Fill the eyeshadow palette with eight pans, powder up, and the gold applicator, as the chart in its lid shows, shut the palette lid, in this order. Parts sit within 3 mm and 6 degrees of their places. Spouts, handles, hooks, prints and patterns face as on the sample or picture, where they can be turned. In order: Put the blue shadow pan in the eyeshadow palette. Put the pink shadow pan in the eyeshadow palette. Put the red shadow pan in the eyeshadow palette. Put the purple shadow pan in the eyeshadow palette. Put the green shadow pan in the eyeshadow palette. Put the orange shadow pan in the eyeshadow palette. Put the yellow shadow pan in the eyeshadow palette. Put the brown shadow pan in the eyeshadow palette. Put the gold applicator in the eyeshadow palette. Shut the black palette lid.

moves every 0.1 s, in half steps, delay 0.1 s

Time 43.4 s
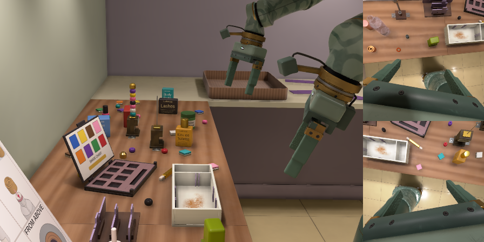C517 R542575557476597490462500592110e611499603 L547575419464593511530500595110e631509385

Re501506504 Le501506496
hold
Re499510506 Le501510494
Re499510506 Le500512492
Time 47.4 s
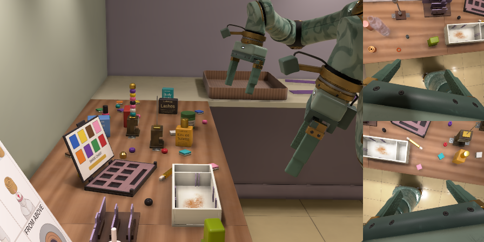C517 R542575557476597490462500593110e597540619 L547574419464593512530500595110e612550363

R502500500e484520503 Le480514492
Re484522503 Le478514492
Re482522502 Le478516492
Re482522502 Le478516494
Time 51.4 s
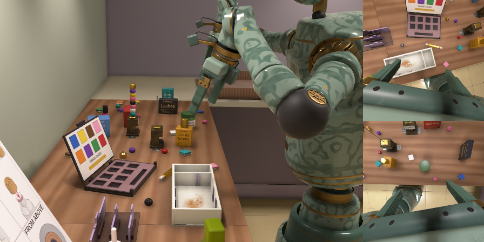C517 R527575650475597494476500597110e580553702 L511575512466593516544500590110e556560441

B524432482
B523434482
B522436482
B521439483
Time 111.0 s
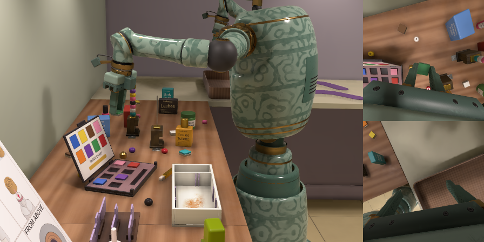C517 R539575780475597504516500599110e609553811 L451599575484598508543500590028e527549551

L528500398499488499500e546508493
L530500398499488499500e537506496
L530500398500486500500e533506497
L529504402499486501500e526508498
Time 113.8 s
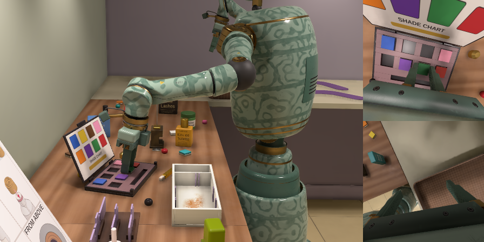C517 R539575780475597504516500599110e609553811 L464628531483598504526500597028e541561550

L500502500
hold
hold
L501498499500500500510
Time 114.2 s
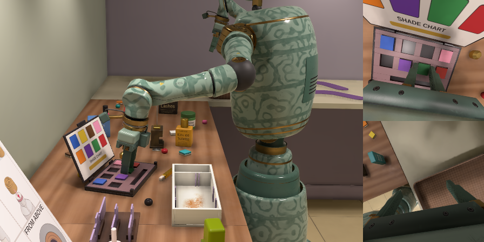C517 R539575780475597504516500599110e609553811 L464628531483598504526500597028e541562550

L501498499500500500504
hold
hold
L501496501
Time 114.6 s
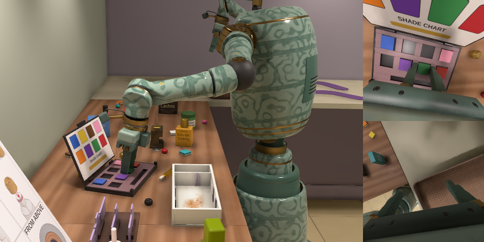C517 R539575780475597504516500599110e609553811 L464628530483598504526500597032e541562550

L501480501e501498499
L500460500e503494497
L500434500e504480499
L500414503500500500506e504472496
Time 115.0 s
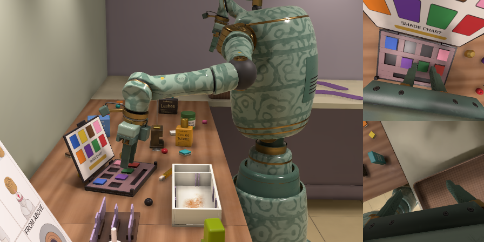C517 R539575780475597504516500599110e609553811 L464622531483598504526500597032e542561550

L497404514e502466496
L492406529e500464497
L484430559500496500500e492468497
L474458587500494500500e489480500
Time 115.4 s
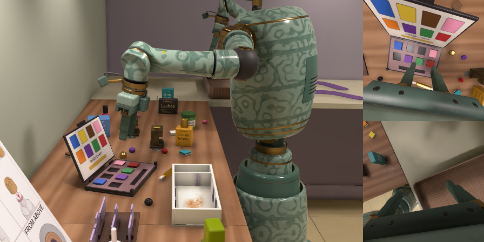C517 R539575780475597504516500599110e609553811 L463602535483598504525500597038e542554549

L471482601501494501500
L469496605503494500500
L469498605501496501500
L471500607501496501500e460492504
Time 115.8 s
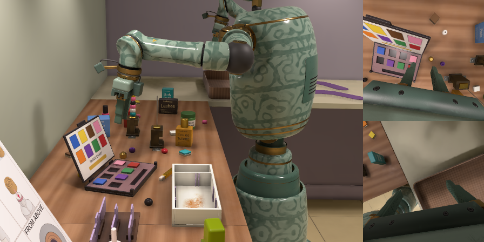C517 R539575780475597504516500599110e609553811 L456599556482598503521500598038e539550549

L471500607501494501500e452496507
L469500605501494501500e446494509
L471500604501496501500e437494515
L471498604501496501500e433496519
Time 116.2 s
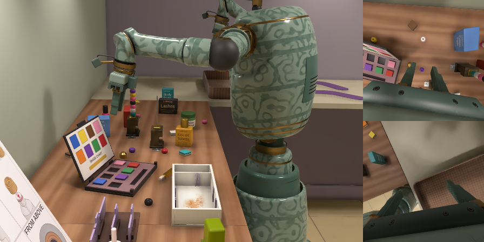C517 R539575780475597504516500599110e609553811 L449599580481598503517501599038e529548551

L471498604501494501500e426500526
L469500605501494501500
L472500605501496501500
L475498605501496501500
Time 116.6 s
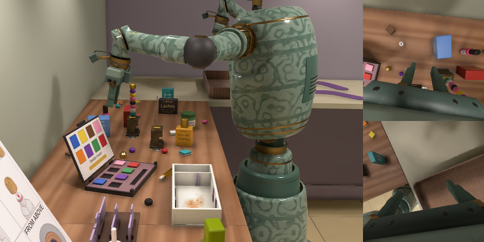C517 R539575780475597504516500599110e609553811 L443599602480598502513500599038e513548556

L478498605501494501500
L481498605501494501500
L481498605500496503500
L482498607500496503500
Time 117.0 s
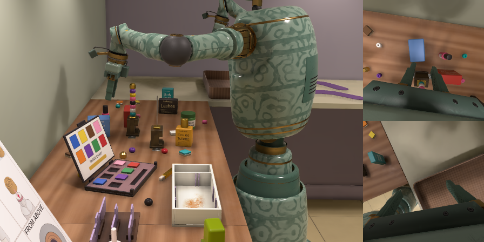C517 R539575780475597504516500599110e609553811 L438599625479598501509500600038e496548566

L485498607501494501500
L488498607501494501500
L492500606501496501500
L493500607501496501500e450492585
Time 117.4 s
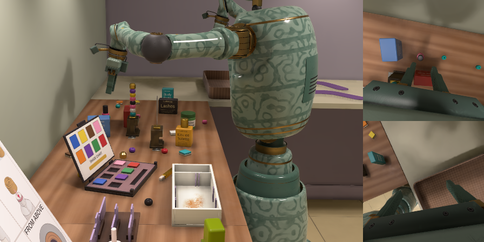C517 R539575780475597504516500599110e609553811 L434598649478598501504500600038e481549582

L493498607500494503500
L495496609500494503500
L496500607501496501500
L496500607501496501500
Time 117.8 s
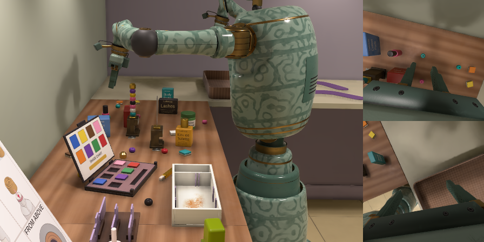C517 R539575780475597504516500599110e609553811 L433598673477597499500501600038e471547603

L496498607503496503500
L496496607501496504500
L496498607500494503500
L496498607501494501500
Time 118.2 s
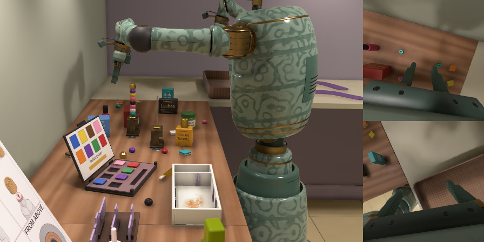C517 R539575780475597504516500599110e609553811 L432598696476597498497501600038e467546625

L496500607501496501500
L496504605503496503500
L497518590503496503500
L498530571501496501500
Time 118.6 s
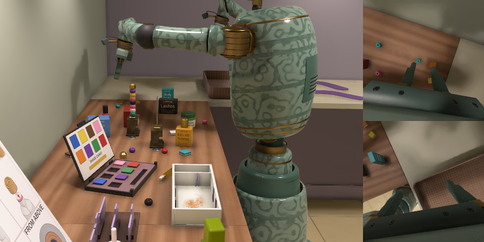C517 R539575780475597504516500599110e609553811 L431599719475597498492500600038e471547650

L498542548501498501500
L498550530
L497556514
L497556506
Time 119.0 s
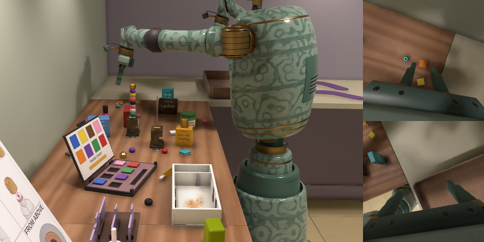C517 R539575780475597504516500599110e609553811 L431609729475597497491500600038e477552665

L499550501
L500540500
L501524499
hold
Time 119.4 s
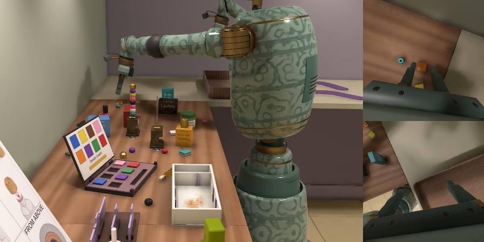C517 R539575780475597504516500599110e609553811 L430619729475597498491500600038e479558668

hold
hold
L501514499500498500500
L503530497
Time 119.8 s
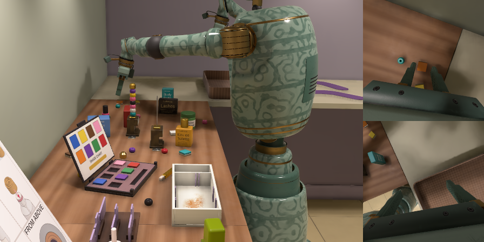C517 R539575780475597504516500599110e609553811 L430620729474597498491500600038e479558667

L504534499
L501530499
L501524499
L501520499
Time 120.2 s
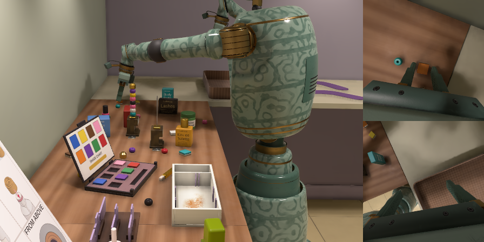C517 R539575780475597504516500599110e609553811 L431627729475597497490500600038e480562668

L503512500
hold
L500498500
L500498500500500500485
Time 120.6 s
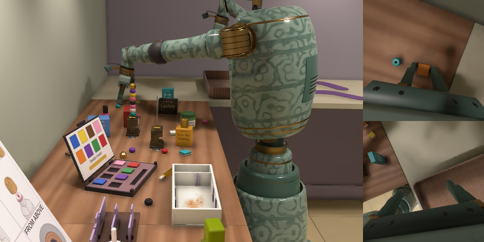C517 R539575780475597504516500599110e609553811 L431629729475597498490500600038e481563669

hold
hold
hold
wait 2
L500476497
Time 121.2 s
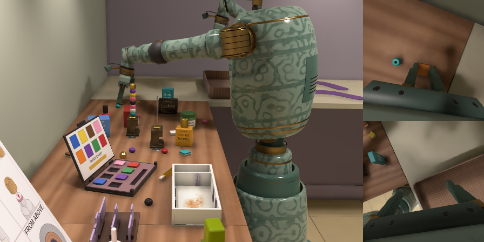C517 R539575780475597504516500599110e609553811 L431629729475597497490500600028e481563669

L500448497
L500422500e483456488
L502406496e482446484
L504398480e476444465
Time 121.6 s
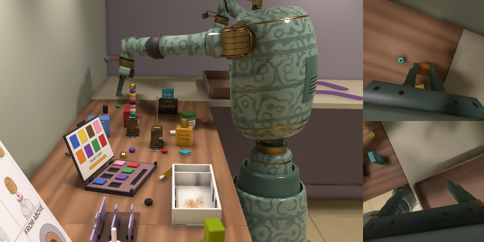C517 R539575780475597504516500599110e609553811 L431617729474597498490500600028e479558667

L504404461
L508432432
L512462407
L512484393
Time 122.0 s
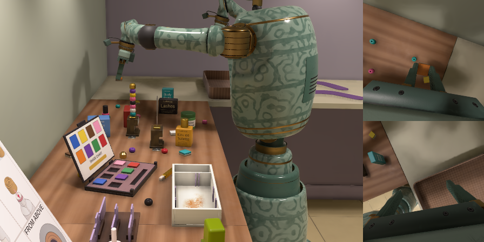C517 R539575780474597504516500599110e610553811 L432600719474596498490499600028e472548655

L515496390
L515500390
L514500389
L514500389
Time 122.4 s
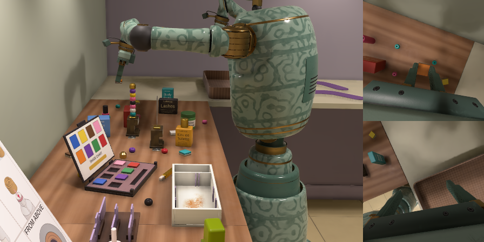C517 R539575780474597504516500599110e610553811 L435598696474597498490499600028e467546630

L514502389
L514502389
L514502392
L514500392
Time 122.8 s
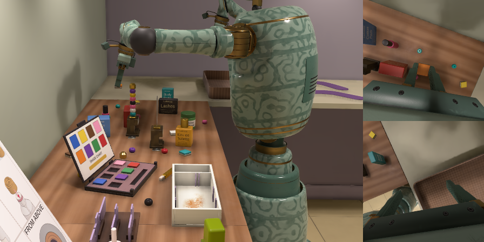C517 R539575780474597504516500599110e610553811 L438598672474597498490499600028e470546606

L514500389
L514502389
L514502392
L514500392
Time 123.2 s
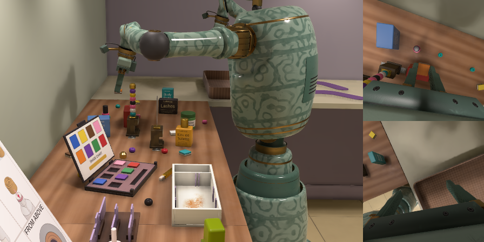C517 R539575780474597504516500599110e610553811 L441599649474597498490499600028e480547585

L514500392
L514500392
L514500392
L512500393499502501500
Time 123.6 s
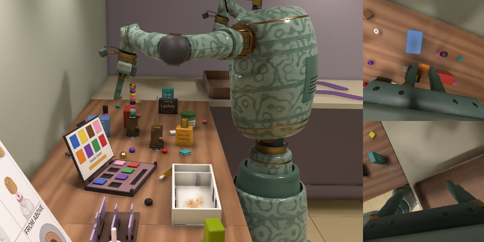C517 R539575780475597504516500599110e610553811 L444599625475597498490499600028e495548567

L512500393499506501500
L514500394500510500500e582506456
L514500394500510500500
L514498394500510500500
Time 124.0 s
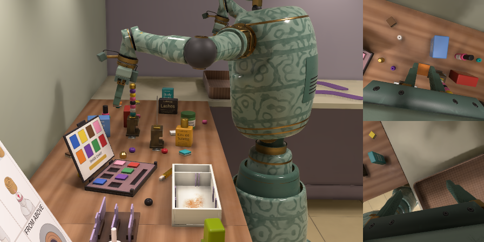C517 R539575780475597504516500599110e609553811 L447599602474597500496499600028e513548556

L512498393499510499500
L512498393500510500500e560512485
L512500393499510501500e557518488
L512500393499510501500e550518492
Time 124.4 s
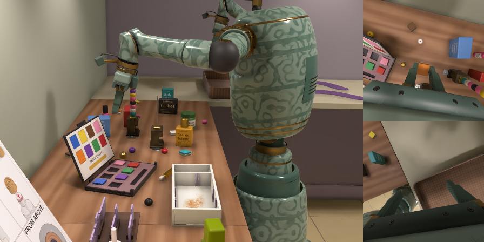C517 R539575780475597504516500599110e609553811 L450599579474597502503499600028e529549551

L514498394497510500500e541512494
L514498394499510499500e533512497
L512500393500510500500e523510498
L512500393499510501500e514516500
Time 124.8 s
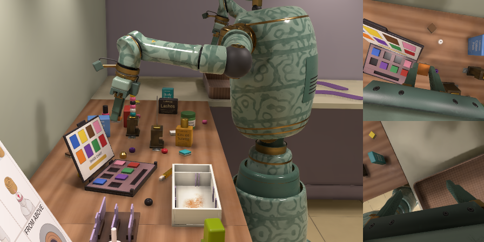C517 R539575780475597504516500599110e609553811 L453599556475597504511499599028e538553550

L514498392497508500500e504514502
L512498393497508500500
L511498394499510501500
L512504396499510501500
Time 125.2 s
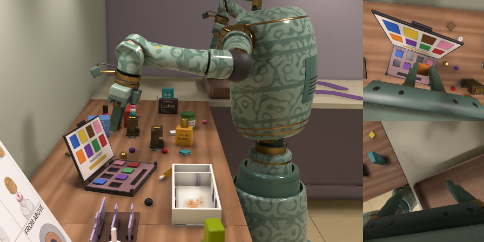C517 R539575780474597504516500599110e609553811 L456599532475597506518499598028e539555550

L510510403497510500500
L507520422497508500500
L505530446497506500500
L503538465
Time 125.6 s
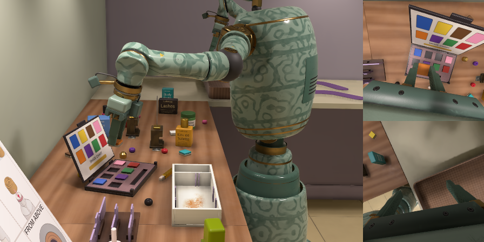C517 R539575780474597504516500599110e609553811 L458603514475597508525499597028e532555551

L501542477
L500544486e490518507
L500542494
L500526497
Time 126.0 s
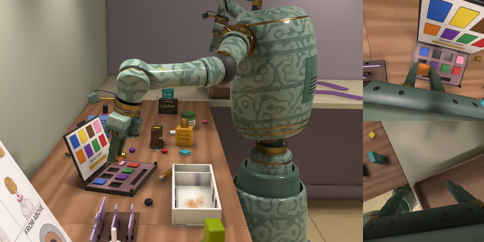C517 R539575780475597504516500599110e609553811 L459612509475597507526500597028e528558552

L501508499
hold
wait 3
L499498501
L500498503
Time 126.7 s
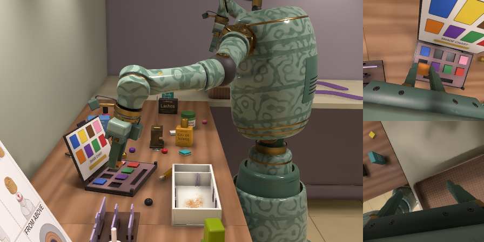C517 R539575780475597504516500599110e609553811 L459615509475597507525500597028e528559552

hold
hold
L500500500
hold
L500510500
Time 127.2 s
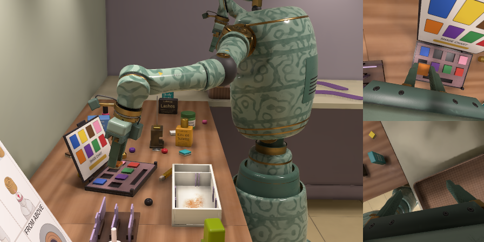C517 R539575780475597504516500599110e609553811 L459614509475597507525500597028e528559552

L500530500
L500542500
L501540499
L501528499
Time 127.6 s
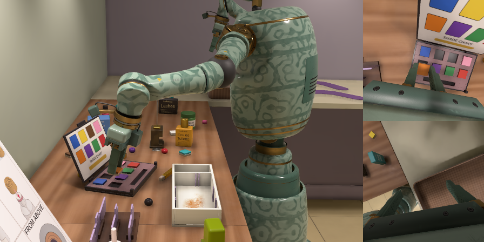C517 R539575780475597504516500599110e609553811 L458620509475597507526500597028e527561552

L500512500
hold
hold
L504504499
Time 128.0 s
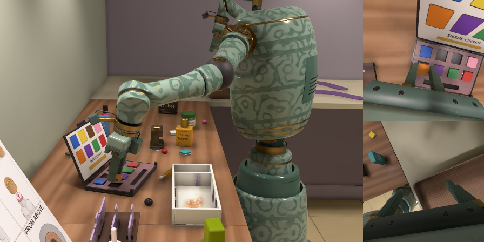C517 R539575780475597504516500599110e609553811 L458624509475597507526500597028e526562553

L504508499
L501510499
L500508500
L499506501
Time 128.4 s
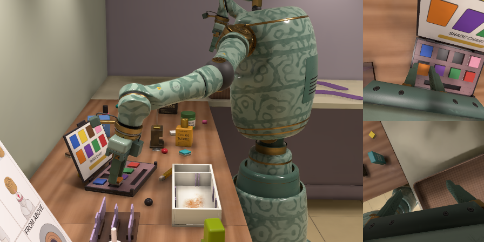C517 R539575780475597504516500599110e609553811 L459626509475597507526500597028e526563553

L497506500
L499508499
L500508500
L503506500
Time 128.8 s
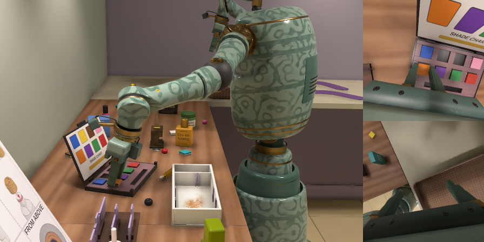C517 R539575780475597504516500599110e609553811 L458627509475597507526500597028e525563553

hold
hold
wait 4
L504500499
hold
